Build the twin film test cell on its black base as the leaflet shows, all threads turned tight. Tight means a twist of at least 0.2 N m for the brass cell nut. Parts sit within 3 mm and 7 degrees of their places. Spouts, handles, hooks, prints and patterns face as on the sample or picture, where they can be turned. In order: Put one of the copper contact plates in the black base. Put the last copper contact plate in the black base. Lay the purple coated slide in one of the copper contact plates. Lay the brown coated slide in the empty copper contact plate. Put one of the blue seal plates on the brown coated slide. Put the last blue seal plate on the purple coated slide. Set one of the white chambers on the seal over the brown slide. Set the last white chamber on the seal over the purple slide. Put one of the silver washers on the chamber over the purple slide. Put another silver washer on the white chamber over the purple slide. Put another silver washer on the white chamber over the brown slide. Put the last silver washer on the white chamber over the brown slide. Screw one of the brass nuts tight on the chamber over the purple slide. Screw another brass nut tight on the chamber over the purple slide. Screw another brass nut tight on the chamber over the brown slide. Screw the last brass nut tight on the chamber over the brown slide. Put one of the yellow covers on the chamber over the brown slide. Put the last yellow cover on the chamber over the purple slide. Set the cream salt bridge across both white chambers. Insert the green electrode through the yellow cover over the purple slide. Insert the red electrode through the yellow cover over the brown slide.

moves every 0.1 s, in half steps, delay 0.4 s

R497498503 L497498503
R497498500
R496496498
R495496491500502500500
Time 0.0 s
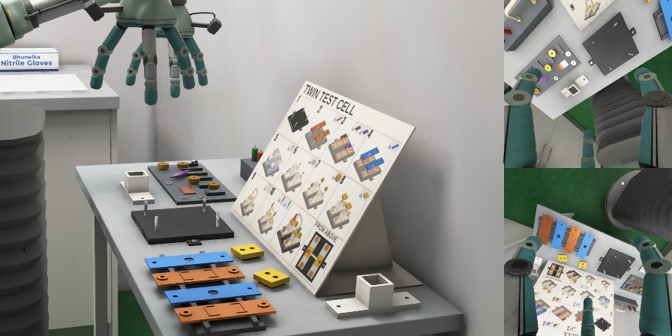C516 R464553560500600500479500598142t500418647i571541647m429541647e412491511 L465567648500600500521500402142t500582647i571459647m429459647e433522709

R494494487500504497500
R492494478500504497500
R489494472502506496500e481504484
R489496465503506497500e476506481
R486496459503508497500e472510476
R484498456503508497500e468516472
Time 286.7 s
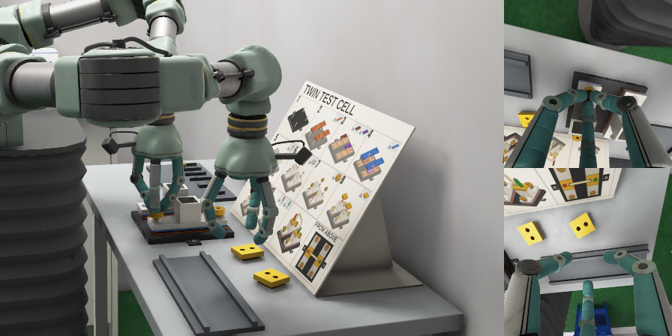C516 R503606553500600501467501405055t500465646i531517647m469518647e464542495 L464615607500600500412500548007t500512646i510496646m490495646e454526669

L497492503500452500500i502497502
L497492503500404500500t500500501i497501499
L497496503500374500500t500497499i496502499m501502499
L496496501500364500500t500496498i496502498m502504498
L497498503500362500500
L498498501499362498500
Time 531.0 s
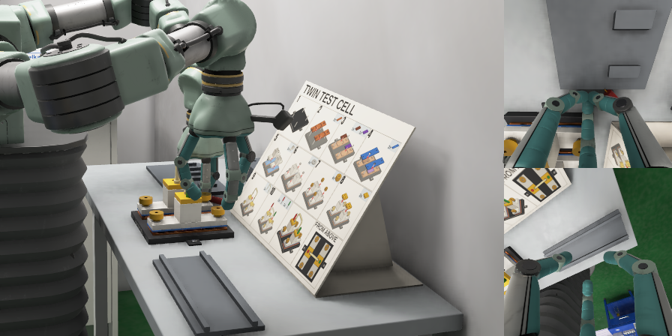C516 R494589542501600500436500423055t500464646i531518647m469517647e452541486 L480627656500600500565500576000t500508647i507497647m495497647e446532706

L486498530t500474482i470518472m532518470
L488498529i469518472
L489496525t500476483i470517473m531518471
L495486515t500484489i478512482m522514481
L497470505t500501497i497502495m503503494
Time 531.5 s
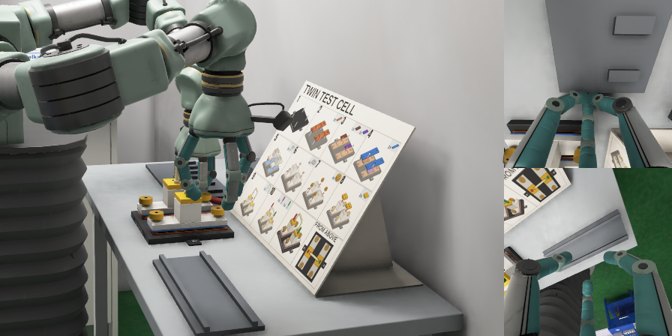C516 R494589542500600500436500423055t500464646i531518647m469517647e452541486 L478628661500600500565500576000t500506646i506497646m495497647e443532711

L499448498502504499500t500513501i510494501m489494500
L500434497505512496500t500514501i512493501m487493500
L506440495509530489500t500511502m489493502
L509458492517548483500
L512478492517558477500e503460469
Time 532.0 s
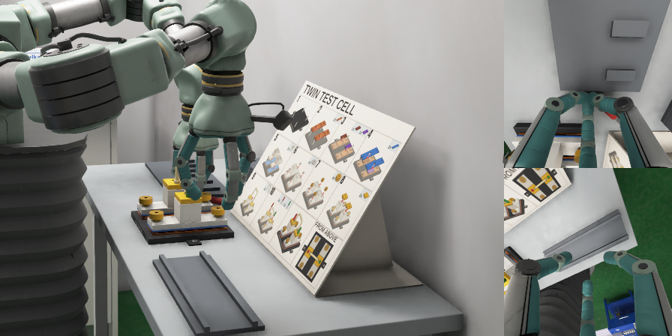C516 R494589542500600500436500423055t500464646i531518647m469517647e452541486 L477624664500600500565500576000t500508645i506497645m494497645e441531713

L513490494518562474500
L512494495514562473500
L512494495511564470500
L510494497508564469500
L510496497505564469500
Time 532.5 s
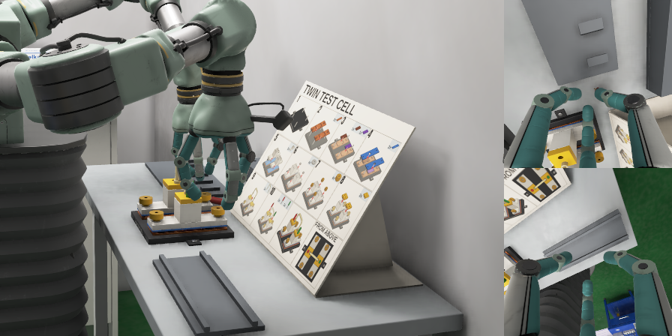C516 R494589542500600500436501423055t500464646i531518647m469517647e452541486 L480615662513599508584485552024t500520646i518490646m483490646e440520709

L510496497500562469500e478524548
L513496497497562469500e472546569
L514496498494562468500e463566584
L513496500494560471500e458576586
L508496501493548477500e460568571
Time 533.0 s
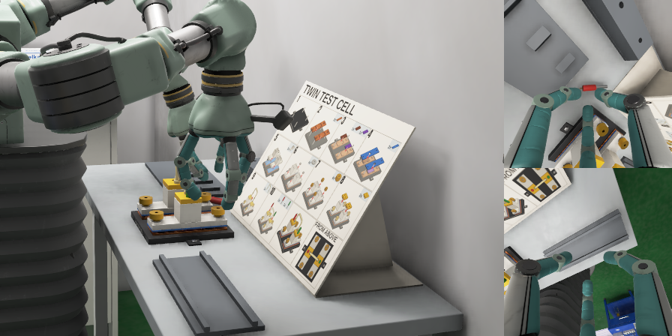C516 R494589542500600500436500423055t500464646i531518647m469517647e452541486 L485614661542591499591458498025t500520646i518490646m483490647e436518713

L507496502493534482500
L504496499495520488500
hold
hold
hold
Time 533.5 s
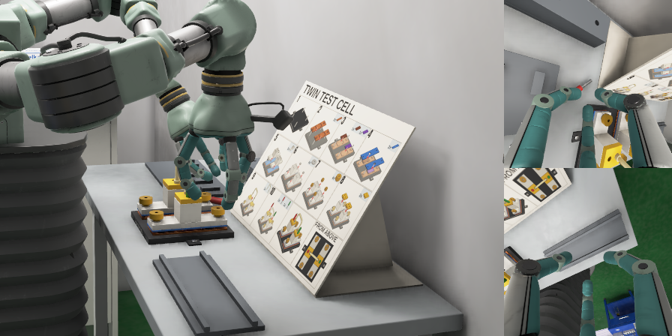C516 R494589542500600500436500423055t500464646i531518647m469517647e452541486 L488613660553581476574441467025t500520646i518490646m483490647e429530728

hold
L497512503
L497526503498500501500e505534503
L497538503e503554510
L497542503498498501500
L497544503
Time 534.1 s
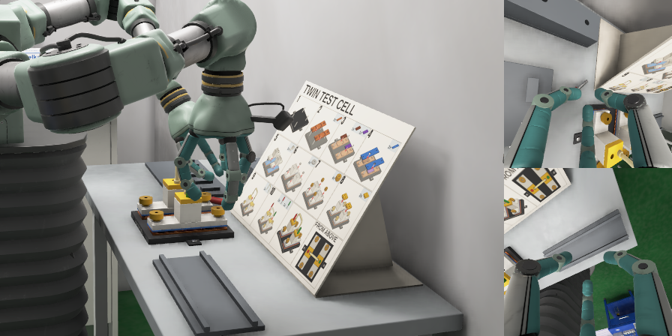C516 R494589542500600500436501423055t500464646i531518647m469517647e452541486 L489613659555579471569438463025t500520646i518490646m483490647e427533731

L497542503
L497532500
L497522500
L497510500
hold
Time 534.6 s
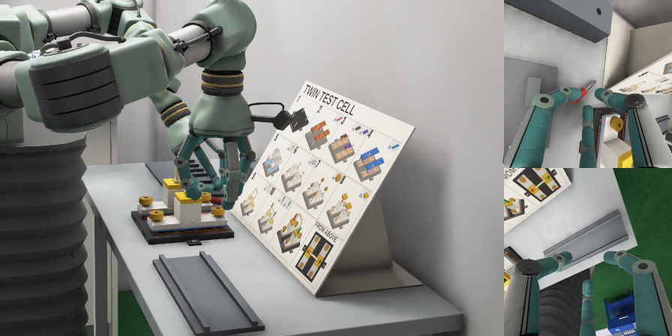C516 R494589542500600500436500423055t500464646i531518647m469517647e452541486 L489621660554579471570439464025t500520646i518490646m483490647e427543732

hold
Lt500496500i497501500m503502500
Lt500495500m504502500
Lt500495500i496501500m504502500
Lt500495500i496502500m504502500
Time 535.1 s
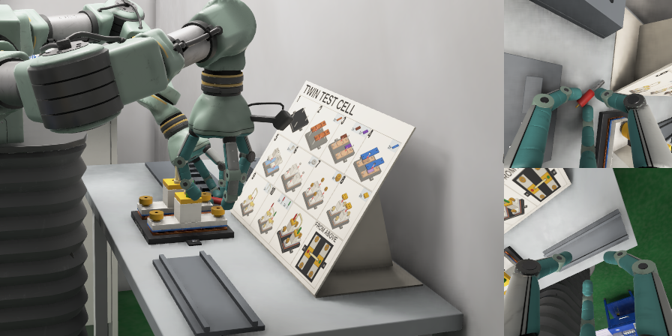C516 R494589542501600500436501423055t500464646i531518647m469517647e452541486 L489626660554579471570438464024t500520646i518491646m483490646e428548732

Lt500495500m504502500
Lt500495500i499501500m502501500
Lt500495500i501499500m500500499
Lt500495500m500499499
Lt500499499i498501499m503501499
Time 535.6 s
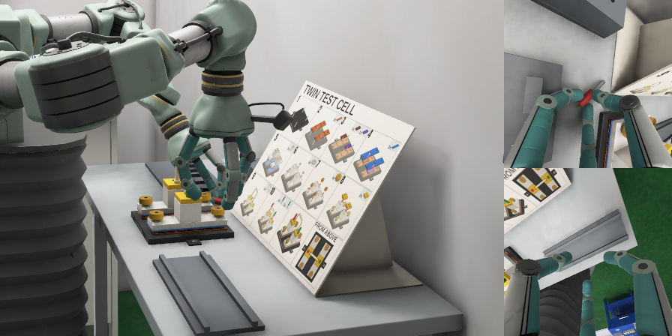C516 R494589542500600500436500423055t500464646i531518647m469517647e452541486 L489627660554579471570439464015t500514647i514492646m487492647e428548732

Lt500497497i493503497m507504497
Lt500496497i491505497m509505497
Li492504497m507504497
hold
Li493502497m507502497
Lt500499500
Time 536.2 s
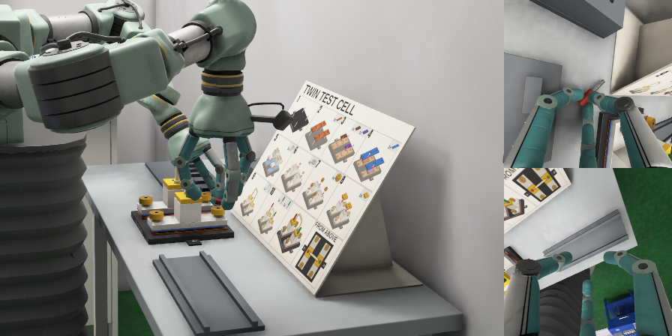C516 R494589542500600500436500423055t500464646i531518647m469517647e452541486 L489627660554579471570439464009t500508645i514493646m488494646e428548732

hold
hold
L498492501
L498484501
L498478501t500498499m506502497
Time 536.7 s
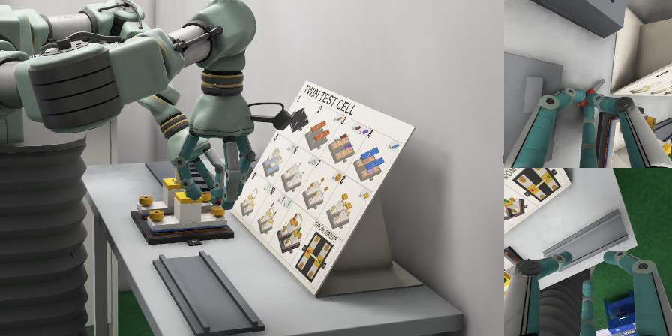C516 R494589542501600500436500423055t500464646i531518647m469517647e452541486 L488627660554579471570438464006t500507645i513494646m489495646e428548732

L497474500
L496466501t500499499e499466496
L496464501e499464496
L497474500e502476493
Le503492495
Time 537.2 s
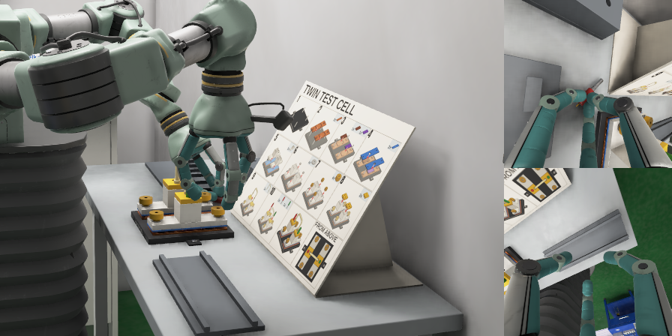C516 R494589542500600500436500423055t500464646i531518647m469517647e452541486 L489624660554579471570438464004t500506645i511495646m490496646e427545733

hold
hold
L498494501
L498488501502502499500
L497474500
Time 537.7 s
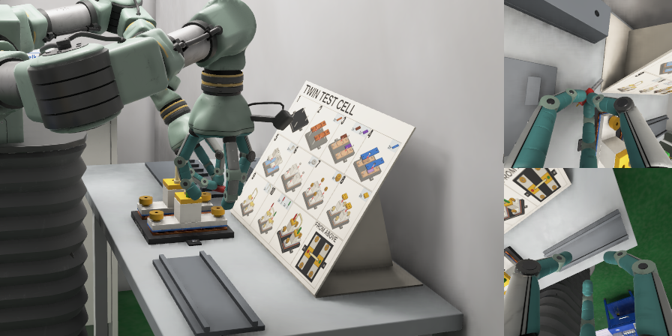C516 R494589542501600500436501423055t500464646i531518647m469517647e452541486 L488619659554579471570439464004t500506644i511495646m490496646e427541732

L497466500
L497472500
hold
hold
hold
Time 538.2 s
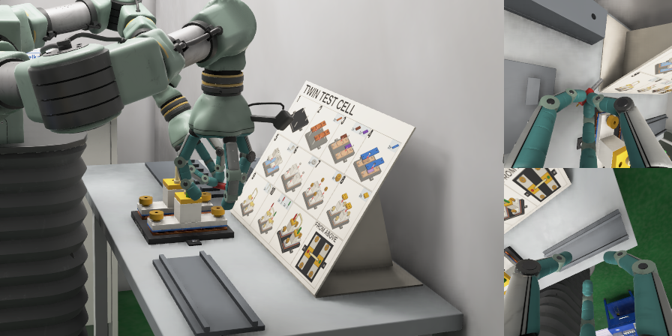C516 R494589542500600500436500423055t500464646i531518647m469517647e452541486 L489616659554579471570439463004t500506644i511495646m490496646e427539732

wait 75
L497490503
L497478503
L497458500
L497442500500496500500e492448491
L493428495504484507500
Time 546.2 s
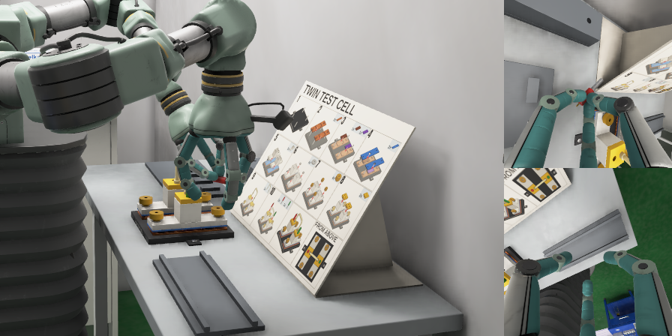C516 R494589542500600500436500423055t500464646i531518647m469517647e452541486 L489614659554579471570439463004t500506644i511495646m490496646e426536732

L490426488507470518500
L485442479510450531500
L481464474509436542500
L480480473507426549500e554446399
L478484474503424550500e547464410
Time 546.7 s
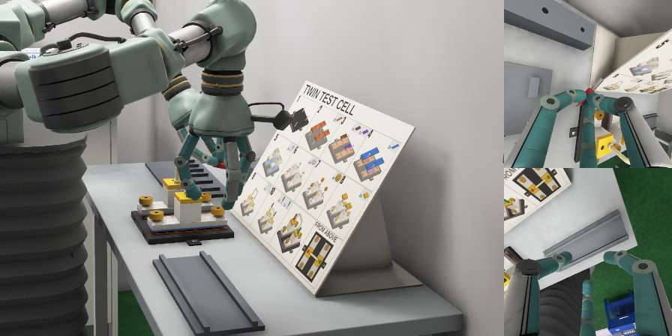C516 R494589542501600500436500423055t500464646i531518647m469517647e452541486 L488603659554581475573441467004t500506644i511495646m490496646e426523728

L478486477495424549500e540486429
L476486478489426549500
L478486480482426547500
L478486480478426545500
L478488480471426540500
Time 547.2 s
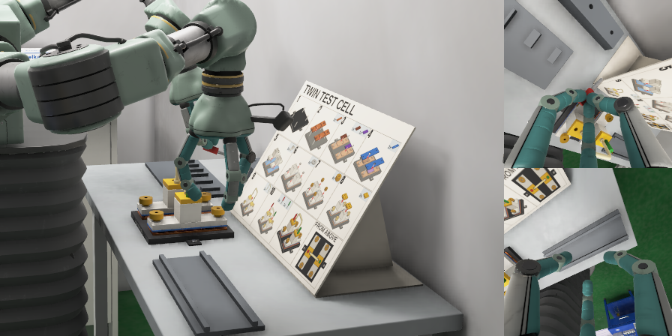C516 R494589542500600500436500423055t500464646i531518647m469517647e452541486 L484597655532595501595468505004t500506644i511495646m490496646e434512711

L479488481469426537500
L477488483463426531500
L476488484461424528500
L474488485456424522500
L473488484453426519500
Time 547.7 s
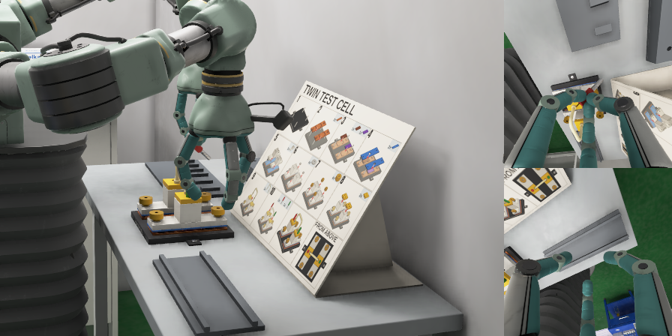C516 R494589542501600500436500423055t500464646i531518647m469517647e452541486 L478594649492599491574512566004t500506644i511495646m490496646e439518708

L473488484451426510500
L472492482451426505500
L473500484453428500500
L473508484458436497500
L478520487468454496500e457534539
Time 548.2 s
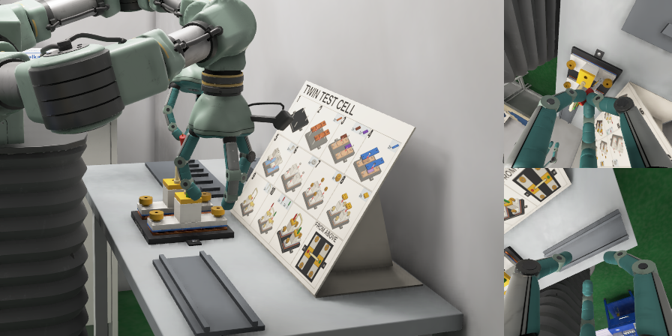C516 R494589542500600500436500423055t500464646i531518647m469517647e452541486 L473591644488589456526546585004t500506644i511495646m490496646e434529722

L487530490482476497500e481524518
L495526497492490499500
hold
hold
hold
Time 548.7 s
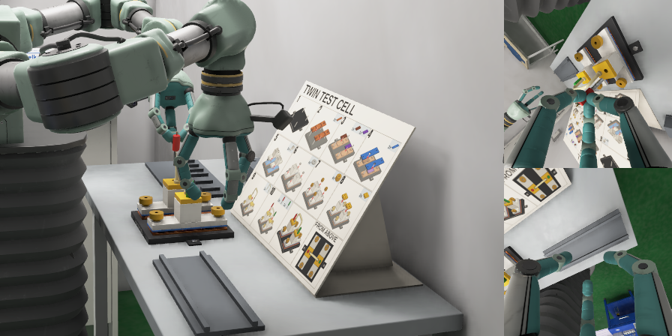C516 R494589542501600500436501423055t500464646i531518647m469517647e452541486 L469592639519569430484573567004t500506644i511495646m490496646e419540738

hold
hold
hold
hold
hold
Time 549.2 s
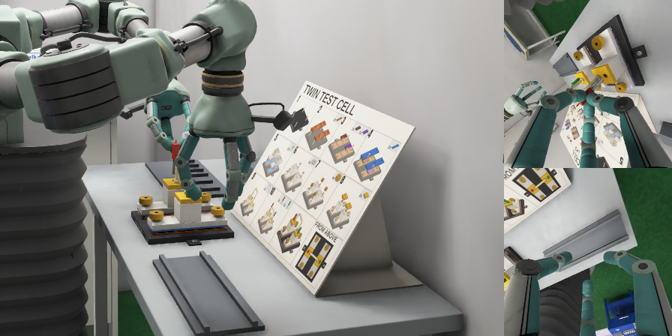C516 R494589542500600500436500423055t500464646i531518647m469517647e452541486 L469596639522566428482575563004t500506644i511495646m490496646e418542739

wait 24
L496502501
L496506501499500498500
L496510501
L496510501497500497500
L496510501
L496510501
L497508500
L497508500
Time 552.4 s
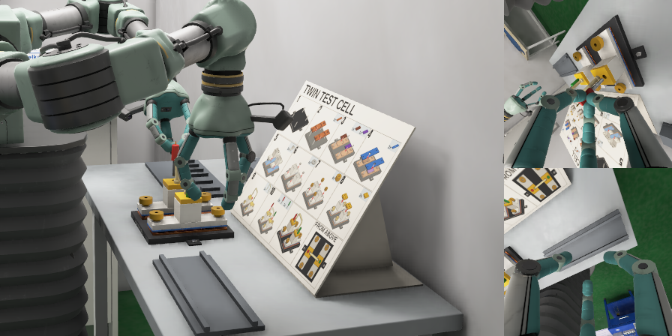C516 R494589542500600500436500423055t500464646i531518647m469517647e452541486 L468597639523565428482576563004t500506644i511495646m490496646e418543739

L497510500
L497510500
L497510500
L497510500
L496510501
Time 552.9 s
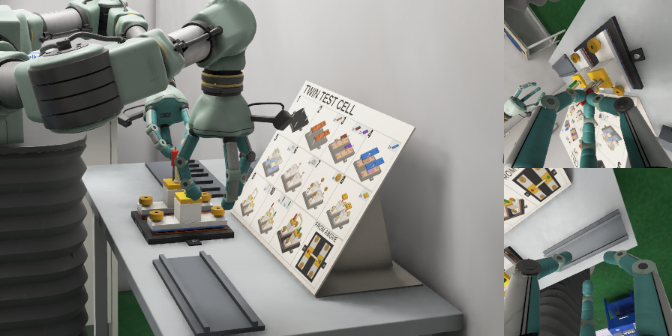C516 R494589542500600500436500423055t500464646i531518647m469517647e452541486 L468600639523565427483576562004t500506644i511495646m490496646e418545740

L496510501
L497510503
L498510501
L498510501
L497510500
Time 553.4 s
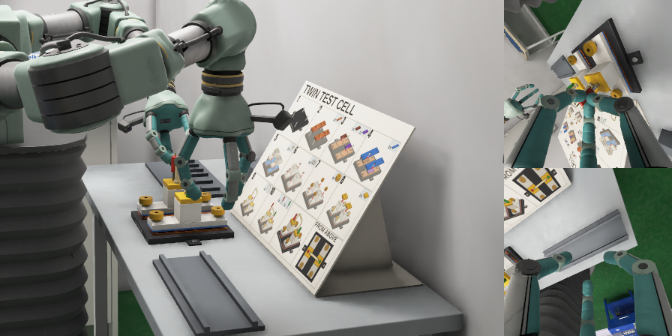C516 R494589542500600500436500423055t500464646i531518647m469517647e452541486 L468603638523565427483576562004t500506644i511495646m490496646e419547739

L496510501
L496510501
hold
hold
L497498500
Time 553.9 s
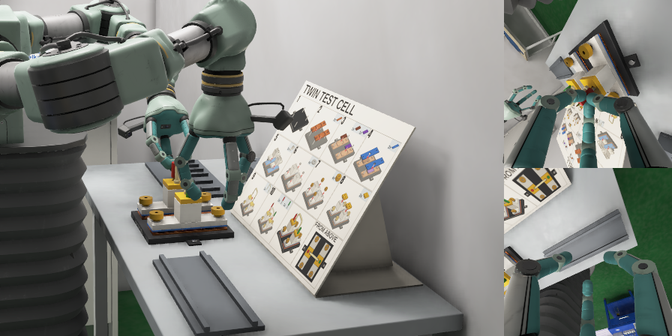C516 R494589542500600500436500423055t500464646i531518647m469517647e452541486 L468605639523565427483576562004t500506644i511495646m490496646e419548739

hold
hold
hold
hold
hold
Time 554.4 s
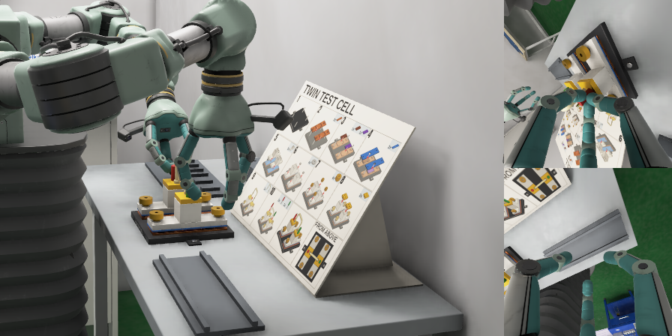C516 R494589542501600500436500423055t500464646i531518647m469517647e452541486 L468607639523565427483576562004t500506644i511495646m490496646e419549739

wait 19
Li496501498
Lt500503501i498500499m502499499
Lt500508502i501498501m498497501
Lt500509502i502497501m497496501
Lm497496501
Lm498498501
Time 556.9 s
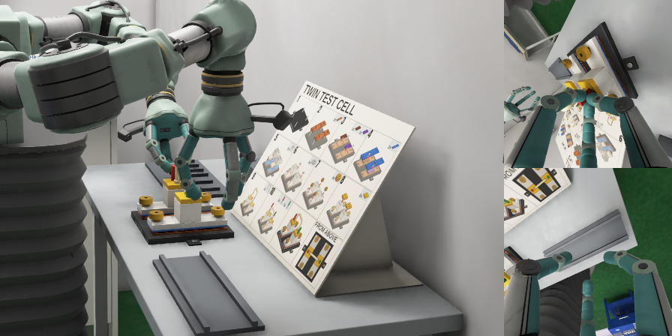C516 R494589542500600500436500423055t500464646i531518647m469517647e452541486 L468607639523565427483576562004t500506644i511495646m490496646e419549739

hold
hold
L497496503
L495492507
L492484515
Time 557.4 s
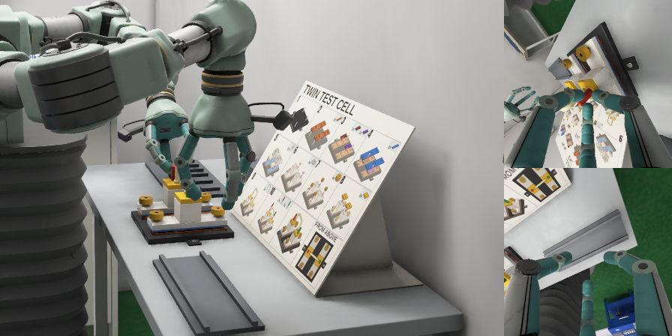C516 R494589542500600500436500423055t500464646i531518647m469517647e452541486 L468607639523565427483576562015t500515647i513492647m487492647e419549739

L490478522
L488470532503500500500t500507500i506496500m494497499
L484462543504502502500t500516500i514492500m486493499
L479452552513508502500t500519500i517491500m483491500
L474446559524518506500i513493500
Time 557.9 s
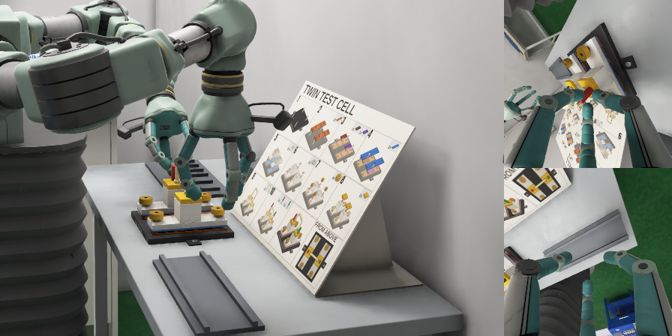C516 R494589542500600500436500423055t500464646i531518647m469517647e452541486 L468605640523565427483576562015t500515647i513492647m487492647e418549740

L470442560537528510500
L469444556549536511500m497498500
L470446552555540509500e520396462
L471452549556540505500e521390451
L474458543552536503500e518406453
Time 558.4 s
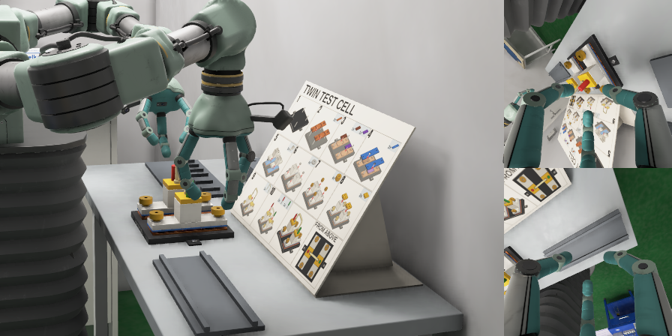C516 R494589542501600500436500423055t500464646i531518647m469517647e452541486 L464596652517573433486569571051t500534647i529483647m471484647e410543744

L479468534543528501500
L485478523527518501500
L492490512513508500500
hold
L497498503
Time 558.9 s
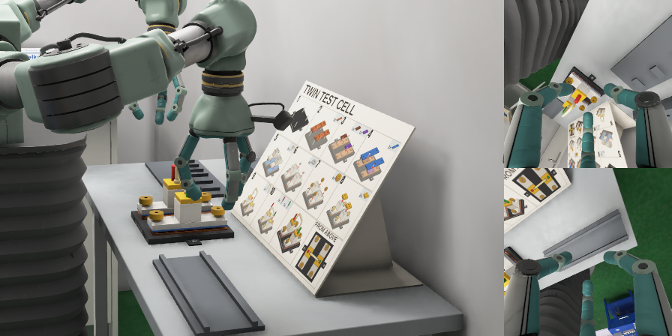C516 R494589542500600500436500423055t500464646i531518647m469517647e452541486 L457586664498594466508534594055t500535647i531483647m469482647e412520737

hold
hold
hold
hold
hold
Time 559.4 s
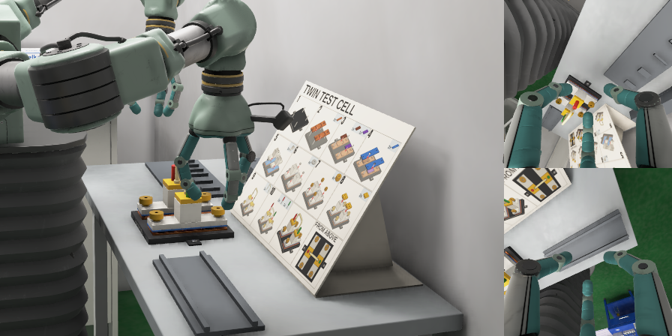C516 R494589542500600500436500423055t500464646i531518647m469517647e452541486 L456584666496597475513526596055t500535647i531483647m469482647e413515734

hold
hold
hold
hold
hold
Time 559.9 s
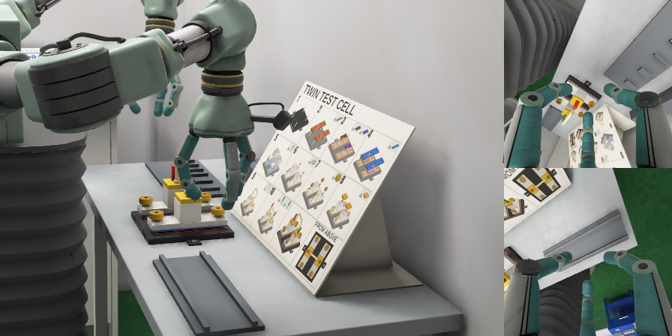C516 R494589542500600500436500423055t500464646i531518647m469517647e452541486 L456584666496597475513526596055t500535647i531483647m469482647e413515734

done
